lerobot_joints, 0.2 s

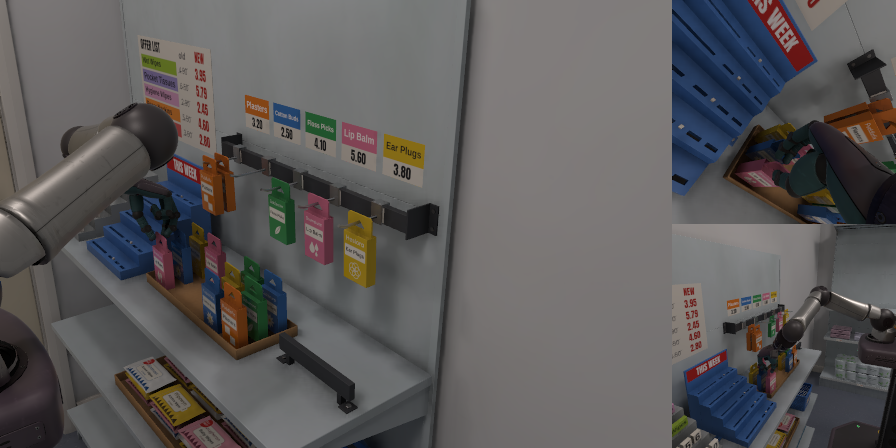R joints -23 71 67 72 -103 91 90, 500 424 121, 2 -26 -96, 100 -4 4, 14, tips 15 32 125, 23 61 125, 6 61 126, -10 40 66, -22 39 59. Torso joints 680. Base. Camera -1 -759 642, 60 71 -37, 77 -64 1
{"j1.pos": -22.6, "j2.pos": 71.2, "j3.pos": 67.4, "j4.pos": 72.2, "j5.pos": -103.4, "j6.pos": 91.0, "j7.pos": 90.3, "grip.pos": 15, "thumb_x.pos": 14.6, "thumb_y.pos": 32.1, "thumb_z.pos": 124.5, "index_x.pos": 23.4, "index_y.pos": 60.9, "index_z.pos": 125.5, "middle_x.pos": 6.4, "middle_y.pos": 61.4, "middle_z.pos": 125.7, "ring_x.pos": -10.1, "ring_y.pos": 40.0, "ring_z.pos": 66.2, "little_x.pos": -21.5, "little_y.pos": 38.9, "little_z.pos": 59.4, "t1.pos": 680.4, "forward.pos": 0.0, "left.pos": 0.0, "turn_left.pos": 0.0}

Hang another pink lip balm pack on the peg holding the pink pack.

{"j1.pos": -22.6, "j2.pos": 71.2, "j3.pos": 67.4, "j4.pos": 72.2, "j5.pos": -103.5, "j6.pos": 90.9, "j7.pos": 90.3, "grip.pos": 3, "thumb_x.pos": 14.6, "thumb_y.pos": 38.1, "thumb_z.pos": 124.5, "index_x.pos": 23.5, "index_y.pos": 55.9, "index_z.pos": 125.5, "middle_x.pos": 6.3, "middle_y.pos": 55.4, "middle_z.pos": 125.7, "ring_x.pos": -10.2, "ring_y.pos": 39.9, "ring_z.pos": 66.2, "little_x.pos": -21.3, "little_y.pos": 38.9, "little_z.pos": 59.4, "t1.pos": 680.4, "forward.pos": 0.0, "left.pos": 0.0, "turn_left.pos": 0.0}
